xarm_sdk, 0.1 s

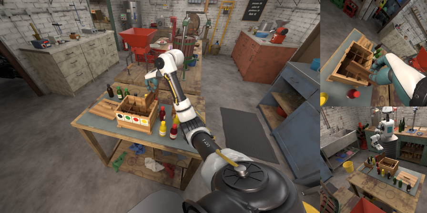R 560 -336 285, 6 -5 -100, 87 49 3, 0, tips 15 39 125, 24 54 125, 6 55 125, -10 42 56, -22 42 51. Base. Head -35 40. Camera 77 -52 664, 60 -43 -67, -57 -82 2
arm.set_servo_cartesian([559.5, -336.2, 285.3, 178.1, 4.1, 119.3])
arm.set_gripper_position(4)
arm.move_thumb(14.5, 39.0, 124.5)
arm.move_index(24.0, 54.2, 125.3)
arm.move_middle(6.1, 54.7, 125.2)
arm.move_ring(-10.3, 41.9, 56.1)
arm.move_little(-21.8, 41.5, 51.2)
base.move(0.0, 0.0, 0.0)
head.move(-34.5, 40.5)

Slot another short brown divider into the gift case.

arm.set_servo_cartesian([575.5, -310.9, 284.4, 177.9, 4.5, 128.3])
arm.move_thumb(16.8, 51.0, 119.8)
arm.move_index(22.5, 47.8, 123.8)
arm.move_middle(5.7, 49.1, 122.3)
arm.move_ring(-10.5, 42.1, 55.7)
arm.move_little(-21.1, 40.7, 52.1)
